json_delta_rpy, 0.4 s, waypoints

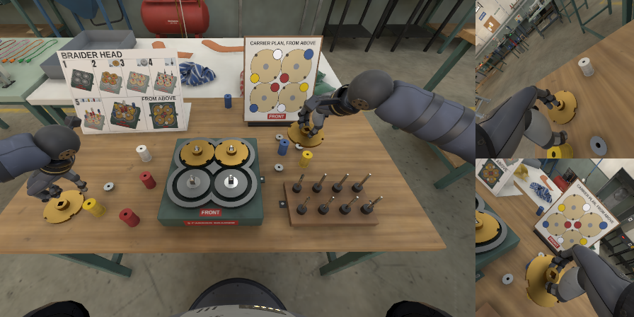R 557 -209 166, 1 0 -100, 97 24 1, 24, tips 15 27 124, 24 67 125, 5 66 125, -10 41 56, -22 41 51. L 401 479 77, 0 0 -100, 17 -99 0, 54, tips 15 -12 124, 24 -81 126, 6 -81 125, -10 -40 66, -21 -39 60. Base. Head 0 52. Camera 126 0 571, 62 0 -78, 0 -100 0

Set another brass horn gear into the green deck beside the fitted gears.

{"right": {"position": {"x": -48.9, "y": 84.9, "z": 7.3}, "rotation": {"roll": 0.0, "pitch": 0.4, "yaw": -0.1}, "grip": 0.10, "thumb": {"thumb_x": 3.5, "thumb_y": 32.5, "thumb_z": -12.9}, "index": {"index_x": -2.5, "index_y": -16.8, "index_z": -5.2}, "middle": {"middle_x": 0.1, "middle_y": -15.8, "middle_z": -6.9}, "ring": {"ring_x": -0.1, "ring_y": 1.1, "ring_z": -0.6}, "little": {"little_x": 0.4, "little_y": 0.0, "little_z": -0.3}}, "left": {"position": {"x": -15.2, "y": 51.1, "z": -32.1}, "rotation": {"roll": 0.2, "pitch": -0.2, "yaw": 11.5}, "grip": 0.56, "thumb": {"thumb_x": -0.9, "thumb_y": 0.5, "thumb_z": -0.2}, "index": {"index_x": 0.0, "index_y": 0.1, "index_z": 0.0}, "middle": {"middle_x": 0.0, "middle_y": -0.5, "middle_z": 0.0}, "ring": {"ring_x": -0.1, "ring_y": -0.2, "ring_z": -0.7}, "little": {"little_x": 0.3, "little_y": 0.1, "little_z": 0.1}}, "base": {"forward": 0.1, "left": 0.0, "turn_left": 0.0}}
